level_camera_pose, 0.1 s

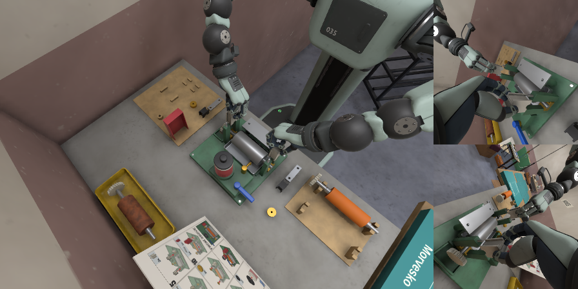R 24 538 361, -20 96 -19, 69 0 -72, 18, tips 13 23 104, 20 54 105, 5 54 105, -9 36 47. L 143 537 238, -19 96 -18, 69 1 -72, 18, tips 13 -25 105, 20 -56 105, 5 -55 105, -8 -36 47. Base. Camera 715, -4 90 43, 100 5 0
R506634340480596481569500428018t500500500i500500500m500500500r500500500 L536634309481596482569501428018t500500500i500500500m500500500r500500500 B500500500

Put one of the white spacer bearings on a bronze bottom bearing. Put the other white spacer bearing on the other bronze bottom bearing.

R506635340480596481569500428003t501511497i500495499m500496499 L536635309480596482568501427003t501488496i500505498m500506498
